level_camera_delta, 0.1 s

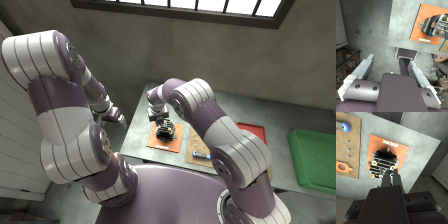R -46 720 403, 0 100 0, -96 0 -27, 9. L -249 636 346, 0 100 0, 98 0 -21, 94. Base. Camera 1725, 0 84 55, 100 0 0

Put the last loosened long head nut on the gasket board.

R527481497500548500491 L500500500500500500500 B500500500
